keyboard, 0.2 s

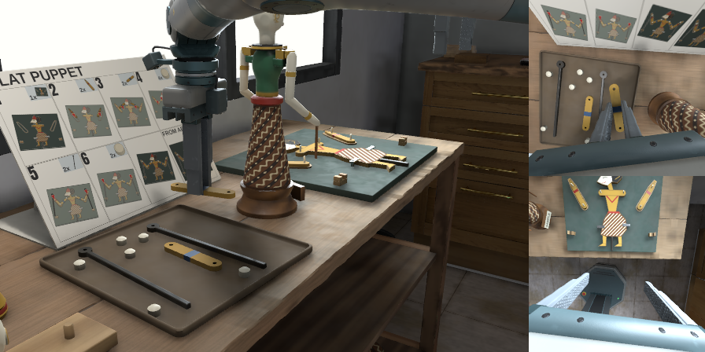R 399 80 1134, 0 100 0, 65 0 76, 128. L -107 278 813, -1 100 1, 36 0 93, 20. Base. Camera 365, 0 31 95, 100 0 0

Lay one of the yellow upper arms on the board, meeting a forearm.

L> d35 r3 s28 x20
